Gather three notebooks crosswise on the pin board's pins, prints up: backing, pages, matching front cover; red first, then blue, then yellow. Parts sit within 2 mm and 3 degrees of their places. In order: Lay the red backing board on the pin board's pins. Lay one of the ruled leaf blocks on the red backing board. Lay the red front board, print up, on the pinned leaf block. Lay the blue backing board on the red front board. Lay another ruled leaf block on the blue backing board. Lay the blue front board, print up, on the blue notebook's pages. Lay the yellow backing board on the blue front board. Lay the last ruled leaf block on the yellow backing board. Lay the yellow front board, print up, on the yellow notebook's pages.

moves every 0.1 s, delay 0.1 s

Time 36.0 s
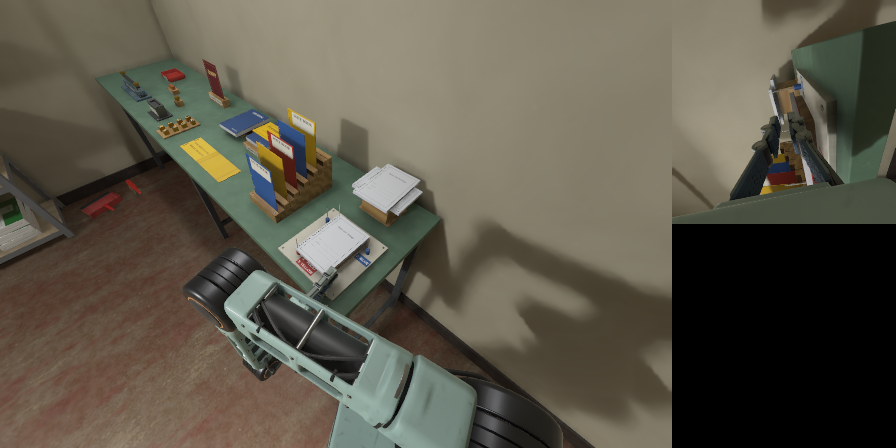C550 R495672341558498582506600498016e461587290 E516550

R506474495492492492500
R502479503490490490500
R498483510490489490500
R496485514490488490500
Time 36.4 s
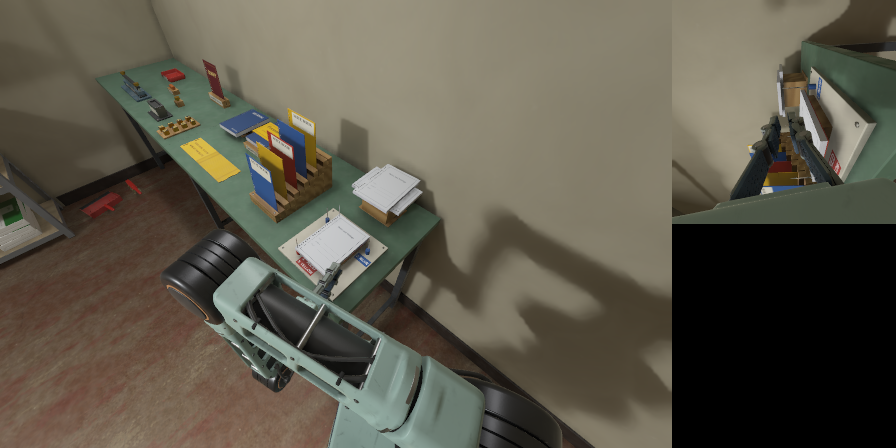C550 R498662340545503589519597487016e461574288 E516550

R494487519490487490500
R493487522490487491500
R492488525490487491500
R491489527491487491500
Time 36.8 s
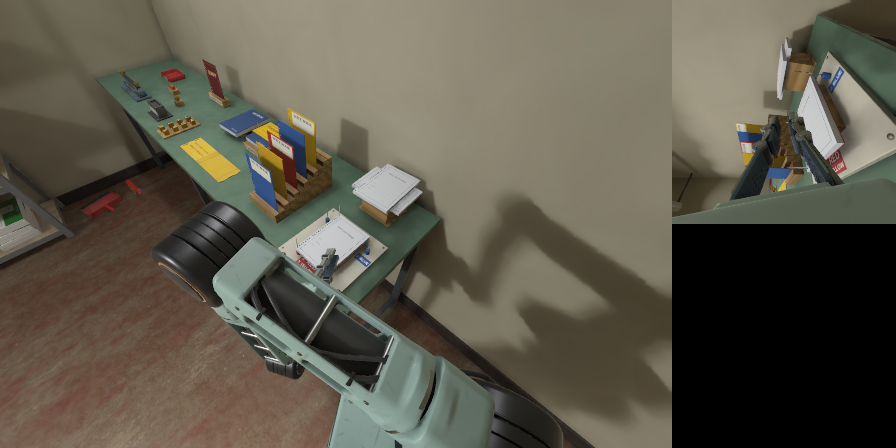C550 R495656349529512595536591478016e465562288 E516550

R490490529490486492500
R489491531490486492500
R488491533490486492500
R488491533490486492500
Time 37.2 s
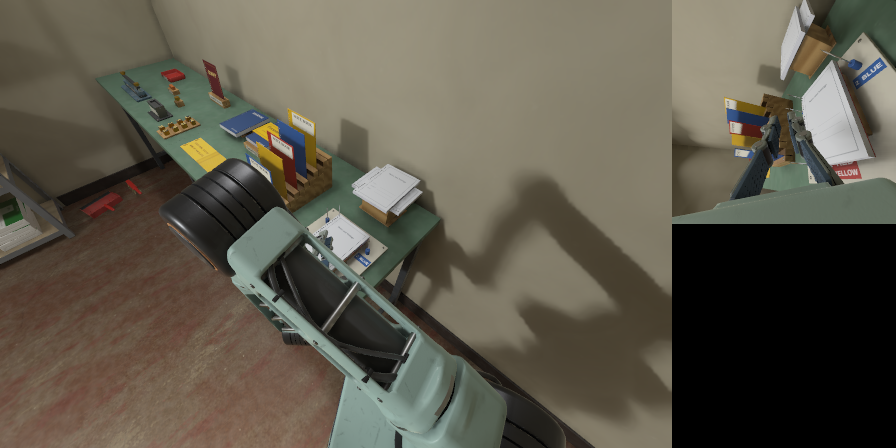C550 R490652362511523597552581475016e472550291 E516550

R488491533491485491500
R488492533491485491500
R488494533492485491500
R489494532493485491500
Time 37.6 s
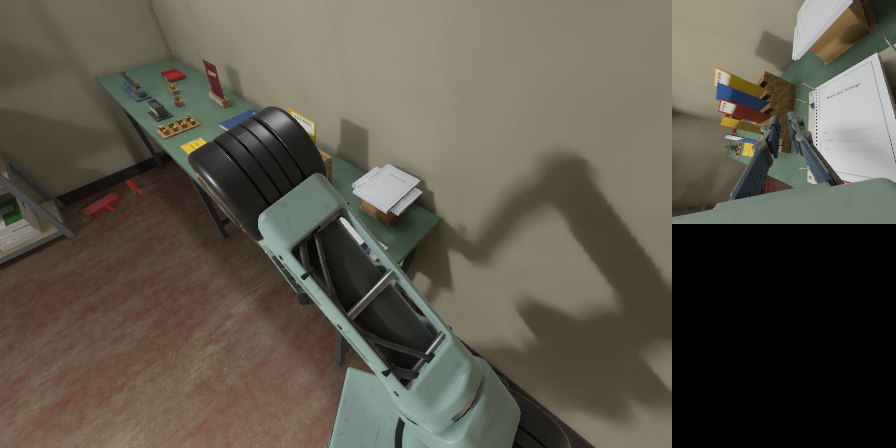C550 R485648377494536593568570477016e483538294 E516550

R489495530493485491500e519487505
R489495529494485490500
R489496527495484490500
R490496526496484490500
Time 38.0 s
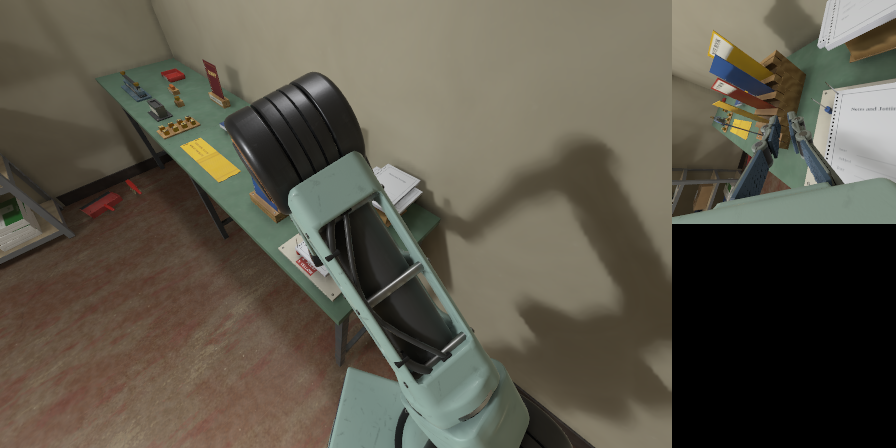C550 R480646390480546587581557488016e491533296 E516550

R491497526497484490500
R491498524498484490500
R491498523499484490500
R492498522499484489500
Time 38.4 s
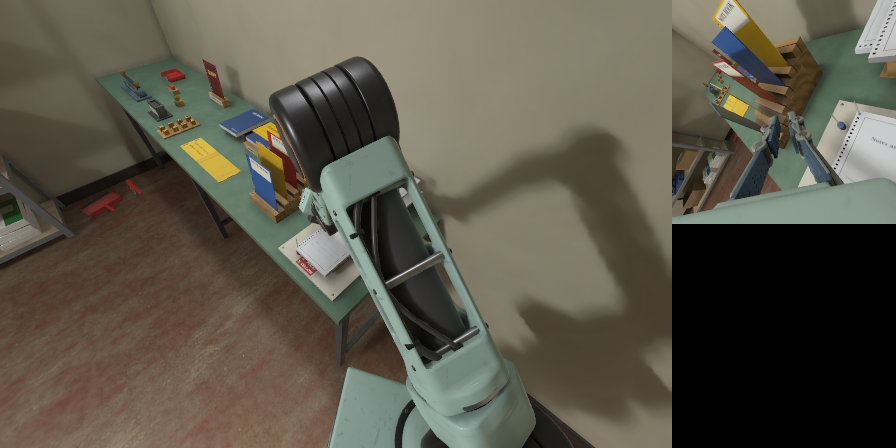C550 R476645401468553579590543507016e499531301 E516550

R492499521499484489500
R492500520500484490500
R492501519500483490500
R493500518500483490500e522507516
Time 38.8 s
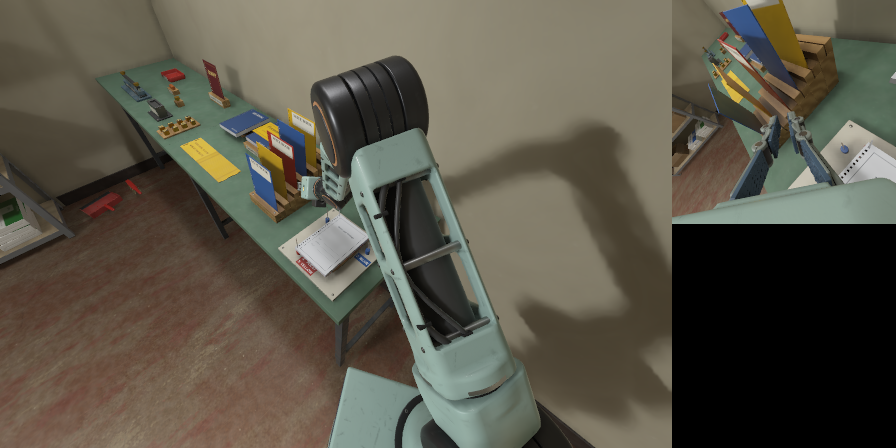C550 R472644410460559570591529529016e507533307 E516550

R493500518501484490500e522509516
R492501517501484490500e524511517
R493501517502483490500e523512517
R495500516502484491500e515513514
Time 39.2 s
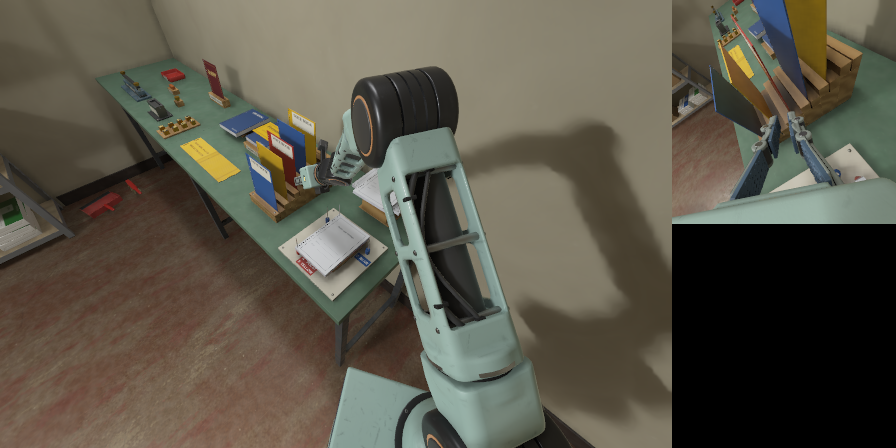C550 R469644418454565560585514550016e517536315 E516550

R496501513502486492500
R496501511502488493500
R495502509502489494500
R496502508502491495500
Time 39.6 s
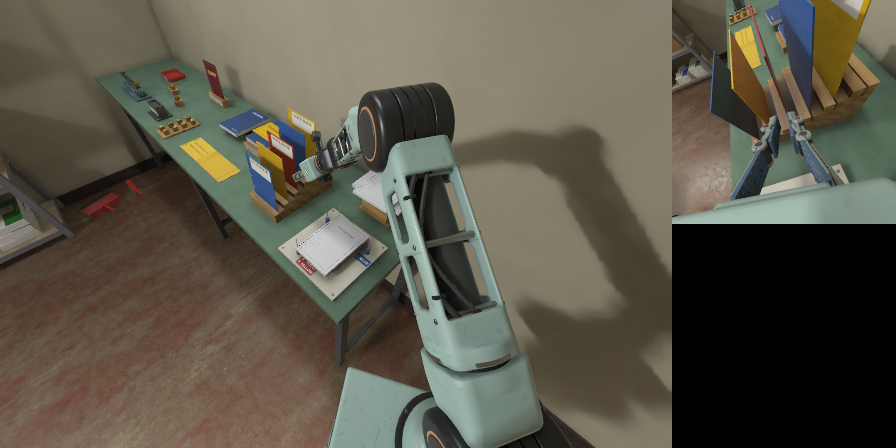C550 R468644423450569553575503567016e519542319 E516550

R498501504501495497500
hold
hold
hold
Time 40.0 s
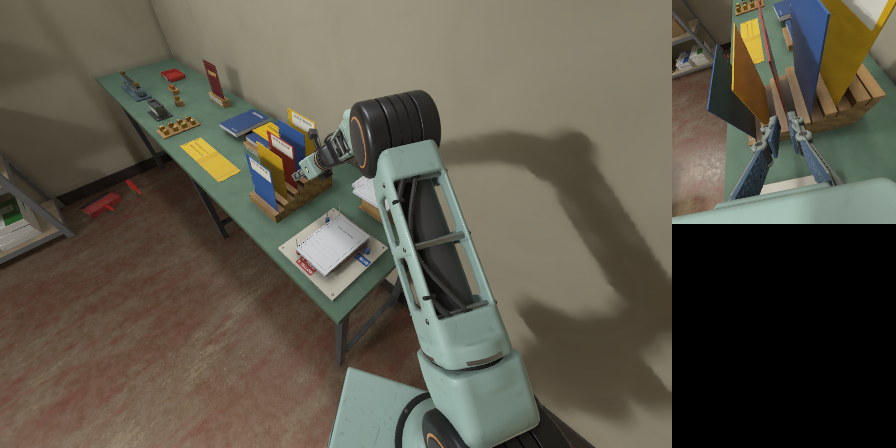C550 R467645425450570550570500571016e516545320 E516550

R493509507500500500512
R487518513
R484523514
R487518512
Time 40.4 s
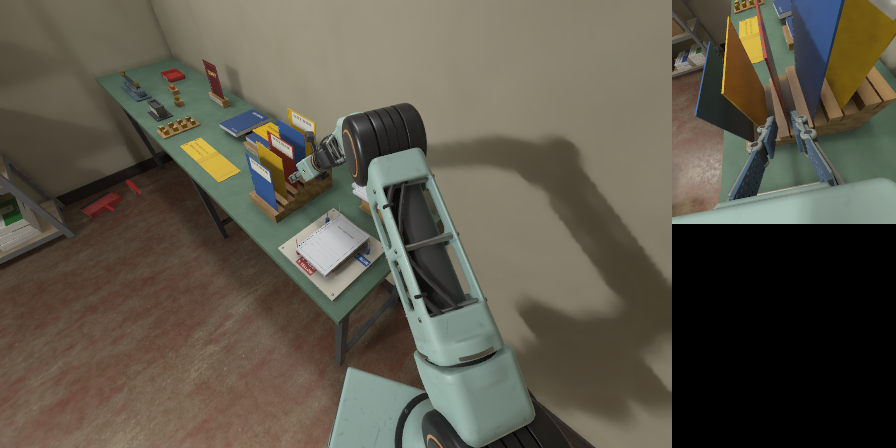C550 R463650428450571550570500571028e514550322 E516550

R493509507
hold
hold
hold
